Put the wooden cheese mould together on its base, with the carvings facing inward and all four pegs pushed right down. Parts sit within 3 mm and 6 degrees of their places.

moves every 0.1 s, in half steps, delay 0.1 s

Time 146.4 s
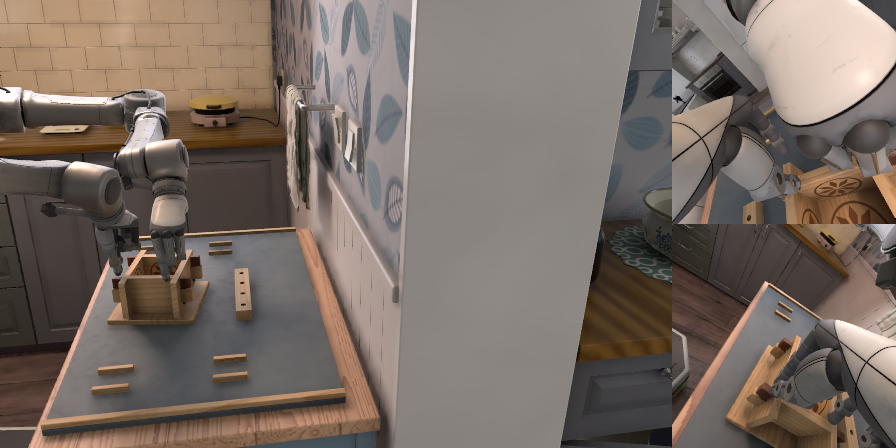C522 R389629520500600500497500600000t518545635i519554635m507549568r489546561e359548420 L414628517502599490478510597020t514476635i516428636m507453580r489457571e375571628

Rt500502499i499501500m500499505r500498505 L486466584504492502500t500499500e476466567
Rm500499507r500498506 L485470602504492502500t500499500e465466580
Rt501503499m500500506r500499506 L486472612506490503500t500499500e458468584
R502498496500502500500t500501500i499504501m500500504 L485474616506490503500e452470583
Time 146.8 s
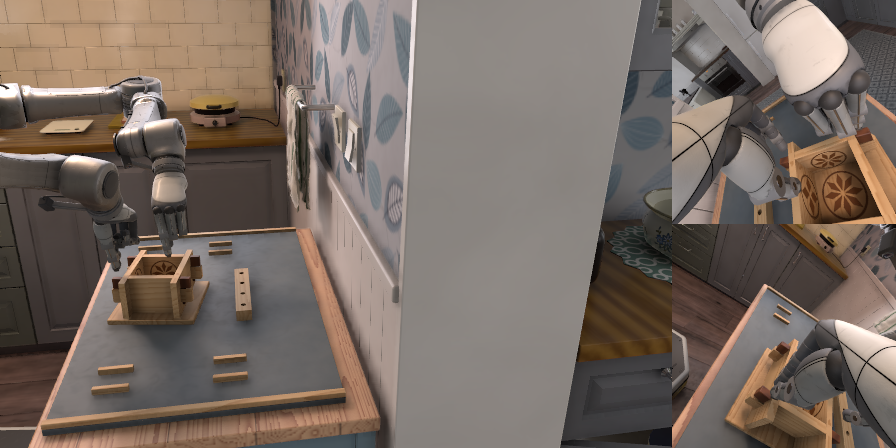C522 R389627520500600500497500600000t517542635i518554635m507547574r489544566e359547420 L412621533502600492473508596024t514478634i516422636m507453580r489457571e369564641

R509492485500506500500t499492500i499514502m500500503r500500502 L483476616506490503500e445468581
R523480466500512500500t497484499i498522500m500500503r500500502 L482474610506492503500
R537472444498518500500t497483499i498521500e472480477 L483474602506492503500
R549466427498524500500i499516499 L488480584506492503500
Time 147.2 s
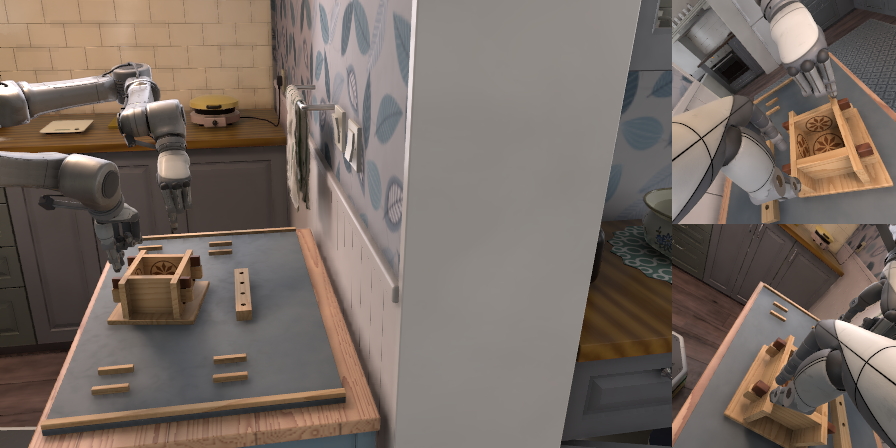C522 R391625517500600501501499600006t516534635i517566638m507547579r489544570e357546417 L409616556501600496466504594024t514477634i516422636m507453580r489457571e358558659

R557460418500526500500i500506499 L490486563506494501500
R556460416500526500500 L494492541
R553462421500524500500i500499499 L496494520
R541470440498520498500 L499498506
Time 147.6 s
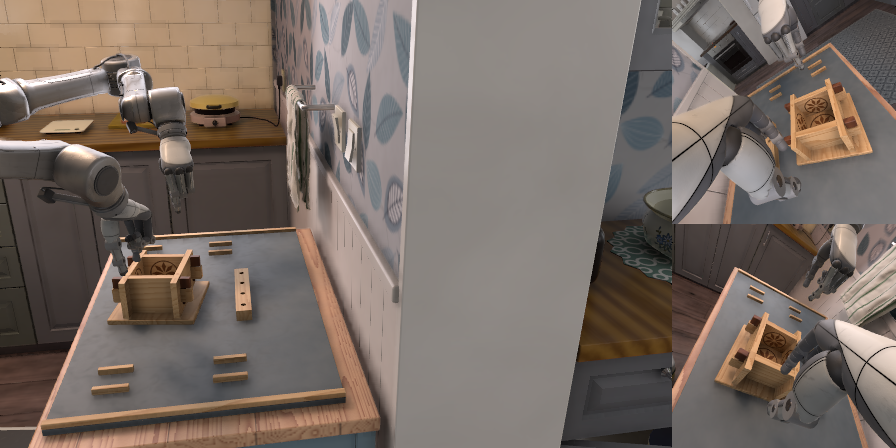C522 R403617501500600501519500598024t514523634i516579636m507547580r489544571e348542410 L406613570501600500462501592024t514477634i516422636m507453580r489457571e349554667

R528478459498514498500 L498498502
R516486478498508500500
R505492491500504500500
R500498498
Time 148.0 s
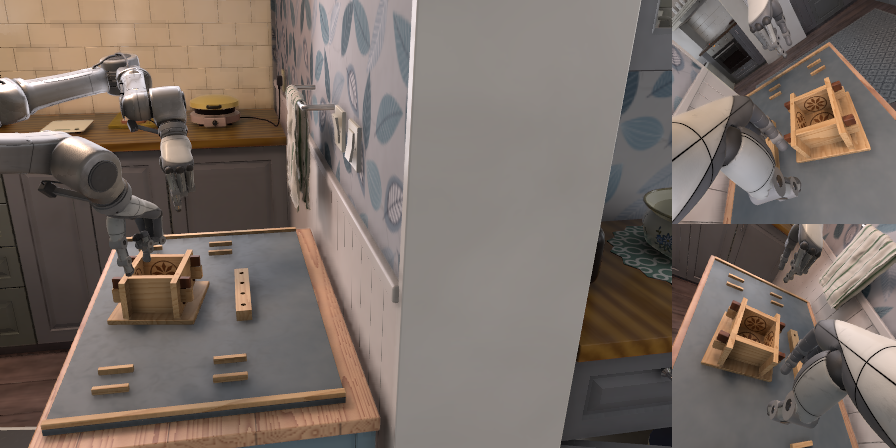C522 R410613491500600500530500596024t514523634i516579635m507547580r489544571e344541407 L406612571500600500462500593024t514477634i516422636m507453580r489457571e349554668

hold
hold
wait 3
L498500500
hold
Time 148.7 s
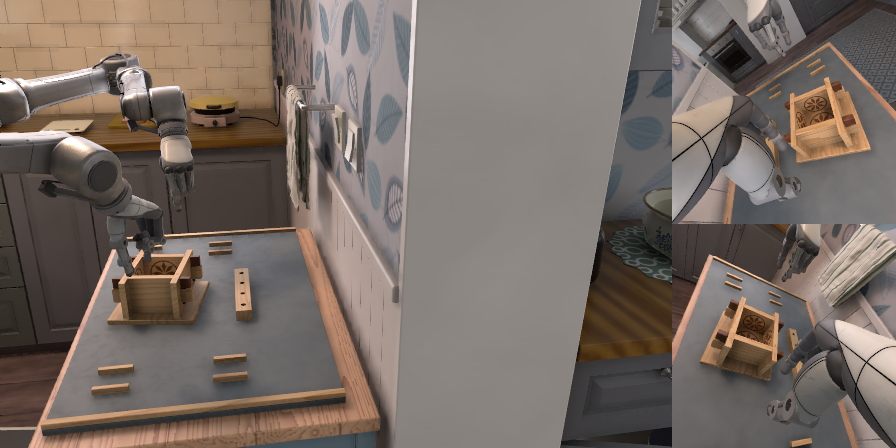C522 R410613491500600500530500595024t514523634i516579635m507547580r489544571e343541407 L406612571500600500462500593024t514477634i516422636m507453580r489457571e349554668

hold
R491502509500498500500t500501500e509496507
R482510522500496500500t501505500i500496500
R468520541500490500500t501506500i500495500
R455532556500486500500t501505500i500495500
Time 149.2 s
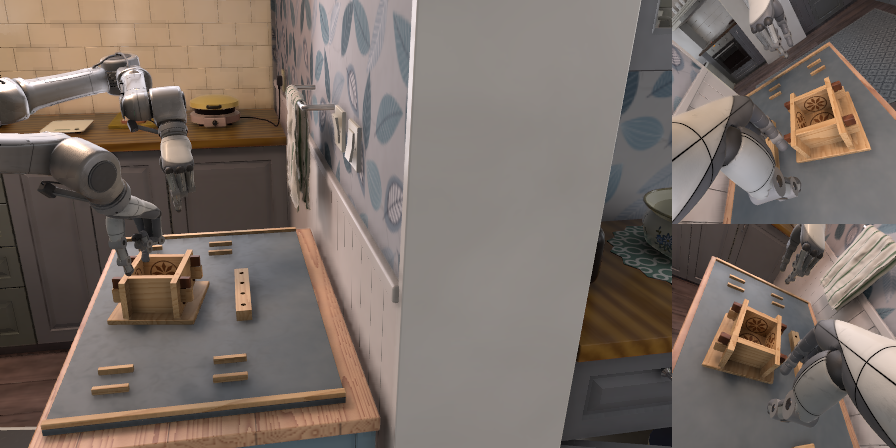C522 R408614494500600500528500596020t515526634i516577635m507547580r489544571e344540408 L406612571500600500462500593024t514477634i516422636m507453580r489457571e349553667

R444538571500484500500t500503499
R437544580500482500500t501511497i501489497m500500498r500500498e541512530
R435544580500480500500t500499500i500499500m499500500r500500501
R441538576500482498500t500504499i501495499m500500499r500500499
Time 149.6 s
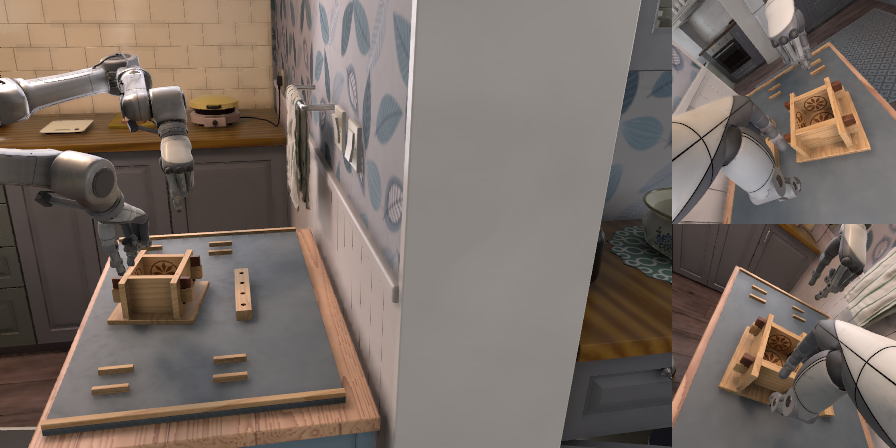C522 R396623509500600500516500599007t516535633i517568634m507547579r489544570e350543412 L407613571500600500462500593024t514477634i516422636m507453580r489457571e349554667

R451532561502486500500t499495501i499504501m500500501r500500501
R464524542502490500500
R478512522i499503501
R489504511
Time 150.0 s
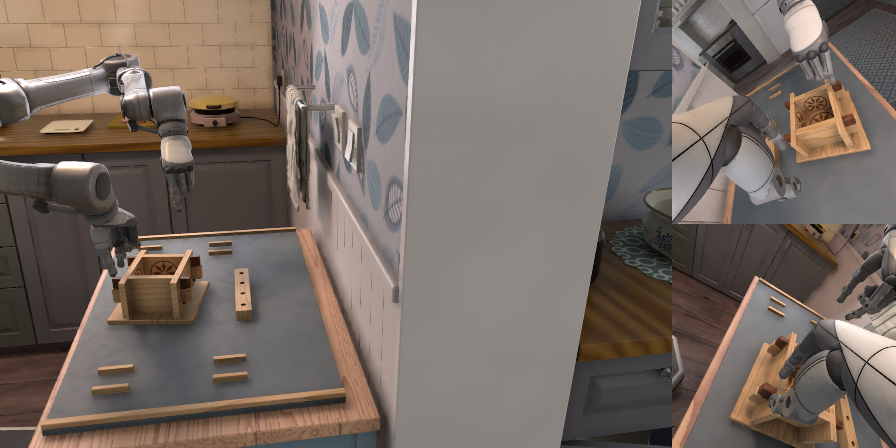C522 R388629520500600500507500600013t515530634i516571635m507547580r489544571e357547418 L407613571500600500462500593024t514477634i516422636m507453580r489457571e349554667

R494500505
hold
hold
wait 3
R498500498
